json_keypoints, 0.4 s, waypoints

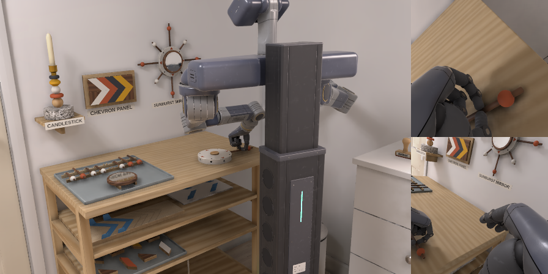R 545 -375 183, -7 59 -80, 64 64 42, 96, tips 15 -12 123, 21 106 124, 4 106 125, -13 107 122, -28 104 102. L 502 -143 6, -2 1 -100, -97 -25 2, 0, tips 19 -38 106, 21 -54 108, 7 -45 63, -10 -43 56, -22 -42 51. Base. Camera -1068 642 580, 90 -35 -27, -37 -93 -3
{"right": {"points": [553.4, -446.3, 279.0, 507.9, -412.6, 158.4, 582.1, -337.9, 207.1], "thumb": [14.9, -12.0, 123.1], "index": [21.1, 105.7, 124.2], "middle": [4.0, 106.3, 125.3], "ring": [-12.5, 106.7, 121.6], "little": [-28.1, 104.4, 102.2]}, "left": {"points": [504.5, -144.1, 125.8, 492.5, -145.3, 6.0, 511.9, -140.4, 5.7], "thumb": [19.2, -37.7, 106.3], "index": [21.2, -54.3, 108.1], "middle": [6.5, -44.8, 63.2], "ring": [-10.1, -42.8, 56.0], "little": [-22.2, -42.1, 50.9]}, "base": [0.0, 0.0, 0.000]}

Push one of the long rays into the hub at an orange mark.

{"right": {"points": [553.3, -446.3, 279.1, 507.9, -412.7, 158.4, 582.0, -337.9, 207.0]}, "left": {"points": [504.1, -145.4, 125.3, 493.4, -148.4, 5.4, 512.8, -143.7, 5.2], "thumb": [20.9, -48.0, 101.0], "index": [20.8, -42.4, 99.3], "middle": [6.5, -44.8, 63.1], "ring": [-10.2, -42.9, 55.8], "little": [-21.8, -42.2, 50.9]}}
